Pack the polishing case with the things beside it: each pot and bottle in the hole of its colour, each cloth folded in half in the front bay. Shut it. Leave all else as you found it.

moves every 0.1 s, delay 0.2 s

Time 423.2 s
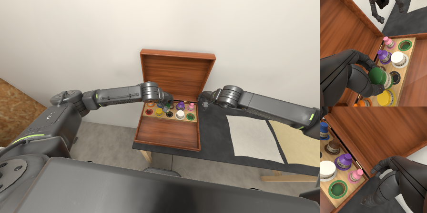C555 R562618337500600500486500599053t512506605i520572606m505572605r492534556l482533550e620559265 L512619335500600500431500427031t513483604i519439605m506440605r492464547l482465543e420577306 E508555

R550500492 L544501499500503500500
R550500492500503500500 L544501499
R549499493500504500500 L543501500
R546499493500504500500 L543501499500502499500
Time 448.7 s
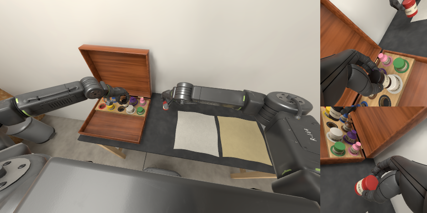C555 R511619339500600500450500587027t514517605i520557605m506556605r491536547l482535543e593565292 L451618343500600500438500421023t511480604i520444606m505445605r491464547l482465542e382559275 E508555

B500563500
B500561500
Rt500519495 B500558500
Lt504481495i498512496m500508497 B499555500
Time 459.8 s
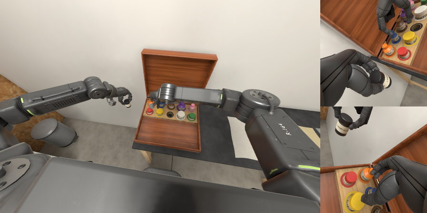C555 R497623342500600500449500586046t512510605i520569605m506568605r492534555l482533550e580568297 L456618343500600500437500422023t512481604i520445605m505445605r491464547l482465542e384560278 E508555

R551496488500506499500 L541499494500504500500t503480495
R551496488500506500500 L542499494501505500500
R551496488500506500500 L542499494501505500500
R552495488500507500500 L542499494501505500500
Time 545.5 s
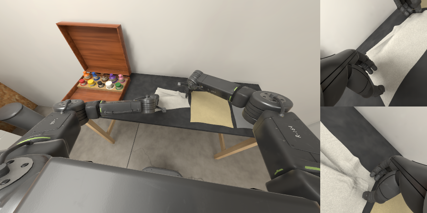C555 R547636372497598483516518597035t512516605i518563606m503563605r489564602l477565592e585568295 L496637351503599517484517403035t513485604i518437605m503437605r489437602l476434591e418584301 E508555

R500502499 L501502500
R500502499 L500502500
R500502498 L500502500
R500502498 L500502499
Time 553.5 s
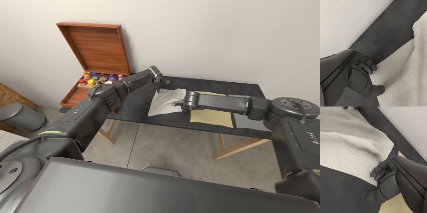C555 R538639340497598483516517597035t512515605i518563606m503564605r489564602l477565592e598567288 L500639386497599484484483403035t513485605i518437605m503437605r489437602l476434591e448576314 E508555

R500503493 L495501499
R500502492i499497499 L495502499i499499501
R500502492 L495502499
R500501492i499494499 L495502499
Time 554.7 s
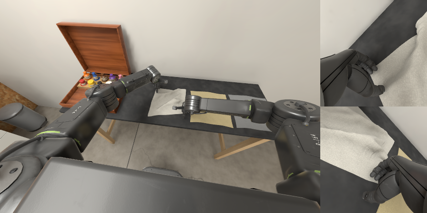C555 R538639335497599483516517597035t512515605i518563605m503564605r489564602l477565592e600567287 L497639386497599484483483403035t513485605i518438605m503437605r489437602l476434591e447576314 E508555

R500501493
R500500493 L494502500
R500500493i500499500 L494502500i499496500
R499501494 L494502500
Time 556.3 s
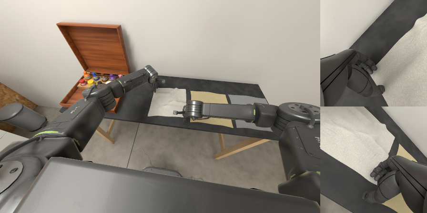C555 R538639328497599483516517597035t512515605i517564606m503563605r489564602l477565592e602568285 L494639387497599484483484403035t513485605i518437605m503437605r489437602l476434591e444576314 E508555

R499501493i500497499 L494502499
R499501494 L494503499
R499500494i501499499 L494503499
R500500494 L494502500
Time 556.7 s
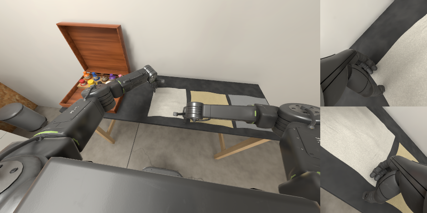C555 R538639326497599483516517597034t512515605i517561605m503563605r489564602l477565592e603568284 L493639387497599484483484403036t513485605i518436606m503437605r489437602l476434591e443576314 E508555

R500500494i500502500 L494502500
R500501495 L494503500
Ri500502501
Li499498500
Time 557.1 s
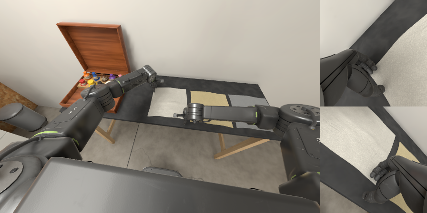C555 R538639325497598483516517597034t512515605i518561605m503563605r489564602l477565592e603568284 L492639388497599484483484403035t513485605i518436606m503437605r489437602l476434591e443576314 E508555

hold
R499501499
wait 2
R499495499i500501500e499492504 L498498498
R499488501e498481508 L498493497
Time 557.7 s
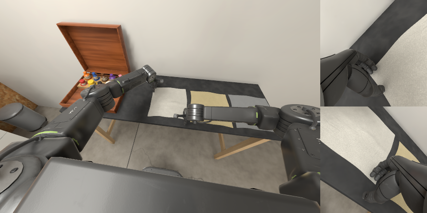C555 R538639324497599483516517597035t512515605i518563605m503563605r489564602l477565592e604568283 L491639388497599484483484403035t513485605i518437605m503437605r489437602l476434591e443576314 E508555

R499480513501500499500e496470513 L498484493500499500500
R501476527503499499500e493470514 L500476486502499500500
R503481541506498499500e491477513 L500478474505498500500i501501500
R504488551508498499500i500499500 L502485464507498499500i501502500
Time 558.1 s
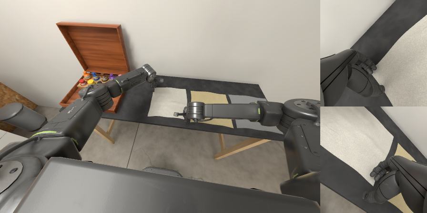C555 R538636325497599483516517597035t512515605i518564605m503563605r489564602l477565592e603564284 L491637387497599484484483403036t513485605i517435606m503437605r489437602l476434591e442576313 E508555

R505494556508497499500 L502492458508497499500
R505497558509498499500 L502497456508497499500
R505498555508498499500 L502499458507497499500
R505499550508498499500 L502499462506498499500
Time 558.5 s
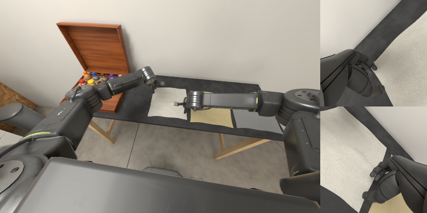C555 R540632341499599490514510599035t512515605i518563605m503563605r489564602l477565592e600558289 L492632377498600491486491401036t513485605i518436606m503437605r489437602l476434591e431576311 E508555

R504499538507498499500 L501499470505498499500
R502500527 L501499478
R502500515
hold
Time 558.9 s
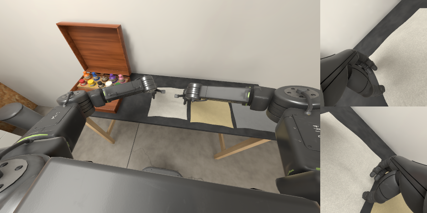C555 R541632356500600497512503599035t512515605i518563605m503563605r489564602l477565592e596558292 L492632366499600498489498401035t513485605i518437606m503437605r489437602l476434591e424579307 E508555

L500500497
R500499500
hold
hold
R500501499t500495500i500505500m500505500r500505500l500504500 L500501499t500505500i500495500m500494501r500494500l501497500
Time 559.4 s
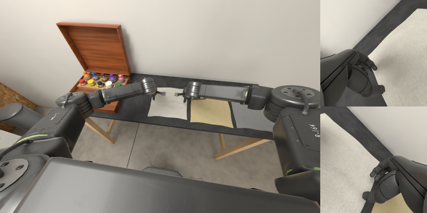C555 R541632360500600499511501599035t512515605i518563605m503563605r489564602l477565592e594559293 L492632364499600499489499401035t513485605i518437606m503437605r489437602l476434591e422580306 E508555

R500504499t500493500i500508500m500508500r500507500l500507500 L500504499t500507500i500493500m500492501r500492500l501495501
R500509499501499500500 L501509499501499500500m500493500
R500513499l500504500 L502513498l500497500
R500514498 L502515498501499499500l500498500
R500514499501499500500 L502514499
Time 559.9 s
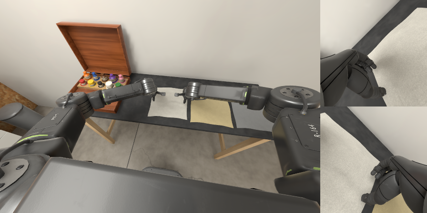C555 R541633360500600499511501599047t512510605i518570605m503570605r489570602l477571592e594560293 L492633364499600499489499401048t512490605i518431606m503430606r489430602l477429592e423580306 E508555

R500510499 L501511499e503503500
R500508499 L501508499e503501501
L501504499501500500500
hold
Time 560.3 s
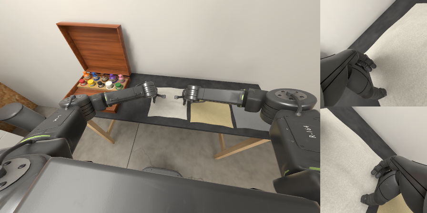C555 R541638360500600500510500599049t512509605i518571605m503571605r489571602l476573592e593562293 L493638364500600499490499400050t513492605i518430606m503429605r489429602l477427592e424582305 E508555

hold
hold
hold
R500500499 L499500499
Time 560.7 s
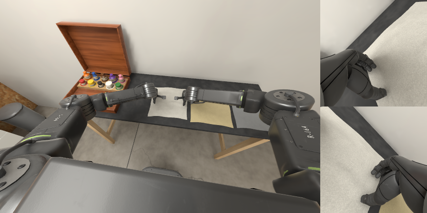C555 R541639360500600500510500600049t512509605i518571605m503571605r489571602l476573592e593563293 L493639364500600500490500400050t513492605i518430606m503429605r489429602l477427592e424582306 E508555

R500502499 L499502499
R500503499 L499503499
R500503499 L500504499
R500503499 L500504499
R500503499 L500504499
R500504499 L500504499
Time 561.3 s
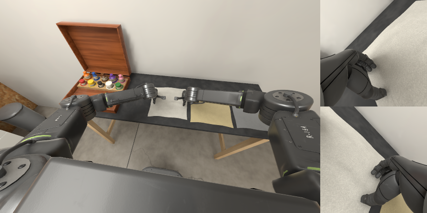C555 R541640360500600500510500600049t512509605i518571605m503571605r489571602l476573592e593563293 L493640364500600500490500400050t513492605i518430606m503429605r489429602l477427592e424582305 E508555

R500504499 L500503499
R500505499
Rt501499499
R500504499 L500502499t500501500m500501501
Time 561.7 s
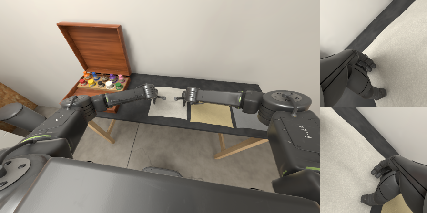C555 R541640360500600500510500600049t512509605i518571605m503571605r489571602l476573592e592564293 L493640365500600500490500400050t512492605i518430606m503429605r489429602l477427592e424583306 E508555

R500503499
Rt501499500
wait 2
Rt501507501i500494500m500495501r500494500l500494500 Lt500495500i500505500m500506500r500506500l500504500
Rt501512501i500489500m500489501r500489500l500488500 Lt500489500i500511500m500511500r500511500l500509500
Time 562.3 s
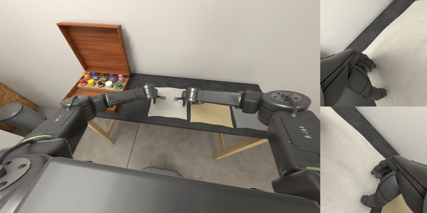C555 R541640360500600501510499600050t512508604i518570605m503570605r489571602l476573592e592564293 L493640365500600501490501400050t512492605i518430606m503429605r489429602l477427592e424583306 E508555

Rt501513500i500488500m500488500r500489500l500489500 Lt500488500i500511500m500512500r500512500l500510499
Rt501505500i499500500m500498500r500497500l500497500 Lt501498500i500501500m501502500r500504500l500504499
Rt501509498i500498499m500494498r500497500l500498500 Lt501493499i500502499m501505499r500503500l500504500
R500503497t501512498i500496499m500493499l500498500 Lt501489498i500505499m501507499r500503500l500504500
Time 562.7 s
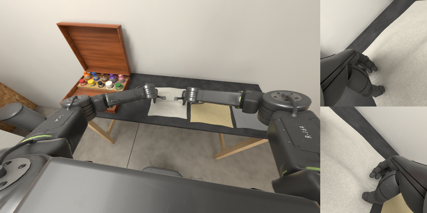C555 R541640360500600501510499600035t513516605i518560605m503568606r489560602l476562592e592564293 L493640365500600501490501400035t512484605i518440606m503433606r489440602l477437592e424583306 E508555

Ri500495499 Lt501488498m500507499
Rm500495500r500498500l501498500 Li500505499m500506499
Rt500507499i500497500m500494500r500497500l501497500 Lt500494498i500504499m500507499r500503500l500502500
Rt500505499i500497500m500495500r500497500l500496500 L500502498t500496499l500503500
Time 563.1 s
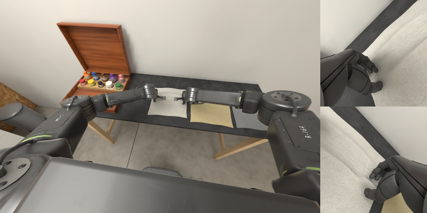C555 R541640360500600501510499600023t513524603i518557604m503563605r489558602l476560592e592564293 L493640365500600501490501400023t513475603i518444605m503435605r489443602l477441592e424583306 E508555

Rt500504499i500497500m500495500r500497500 Lm500506500
R500503497t500503499i500497499m500494499r500497500l500497500 Li500502500m500506500r500502500
Rt500500501i500499500 Ll500501500
Rt500497501m501495500r500498500l500498500 Lt500499500m500507499l500501500
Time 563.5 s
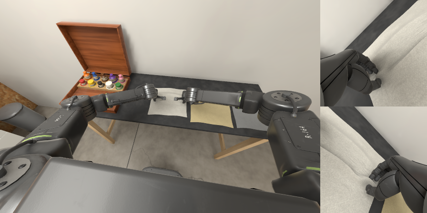C555 R541640360500600501510499600015t513530602i518554604m503561605r489555602l477556592e592564293 L493640364500600501490501400016t513470602i518447604m503437605r489445602l477444592e424583305 E508555

Rt500496501i500502501 Lr500501500
Rt499496501r500499500l500499500 Lt500501501m500506500r500501500l500501500
R500503498t499497501m500496500r500499500 Lt500503501i500499500r500502500l500502500
Rt500497501 L499503498t500504501i500499501
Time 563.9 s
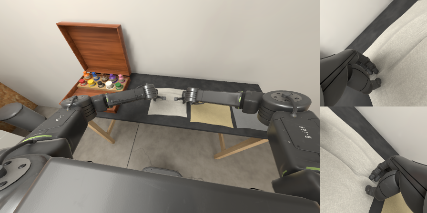C555 R541640360500600501510499600017t513528603i518554605m503561605r489552602l477554592e592564293 L493640364500600501490501400014t513470602i518448604m503439605r489447602l477445592e424583305 E508555

Ri500501500l500499500 Lt499504501i500498501
Lt499504501m500504500
Rt500497500
R500503497
Rt500497501
Lt500502500
Li500499500
